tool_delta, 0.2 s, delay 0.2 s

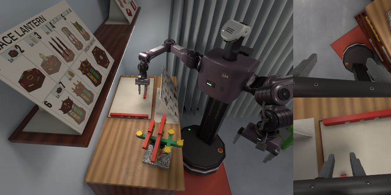R -60 863 949, -6 90 -42, -99 0 14, 33. L 412 628 324, -1 100 -1, -71 0 71, 110. Base. Camera 1806, -2 69 72, 100 3 0

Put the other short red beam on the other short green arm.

R402501495502499497497 L500500500 B500500500
